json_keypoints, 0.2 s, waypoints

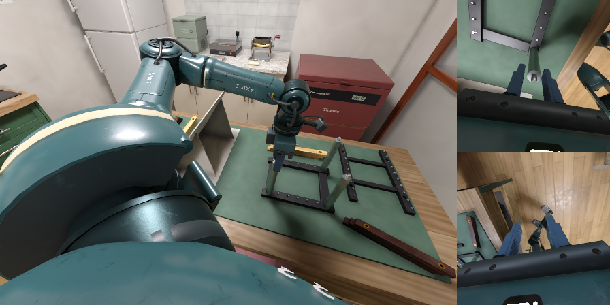R 388 -391 321, -1 1 -100, -73 -68 0, 46. L 399 306 179, 0 0 -100, -71 -71 0, 31. Base. Head 57 43. Camera 74 70 569, 40 62 -68, 84 -54 0
{"right": {"points": [388.3, -392.2, 441.3, 411.6, -368.8, 321.3, 363.8, -413.7, 321.2]}, "left": {"points": [398.9, 306.2, 299.1, 380.6, 288.1, 179.2, 416.6, 324.0, 179.0]}, "base": [0.0, 0.0, 0.000], "head": [0.999, 0.750]}

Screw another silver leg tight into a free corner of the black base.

{"right": {"points": [388.3, -392.3, 441.5, 411.7, -368.8, 321.6, 363.9, -413.7, 321.5]}, "left": {"points": [398.6, 306.1, 298.8, 391.2, 281.5, 178.9, 405.6, 330.3, 178.8]}, "base": [0.0, -0.1, 0.000], "head": [0.997, 0.749]}
